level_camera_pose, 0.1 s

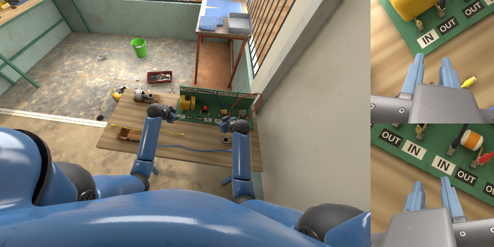R 216 722 441, -15 79 59, 88 -17 45, 27. L -59 699 482, 35 82 46, 63 16 -76, 26. Base. Camera 808, 0 85 52, 100 0 0
R554680360485579559588483545027 L485675370535582546563516424026 B500500500

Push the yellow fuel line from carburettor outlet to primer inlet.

R546680359486583554584481551027 L471674370530586542559518421026
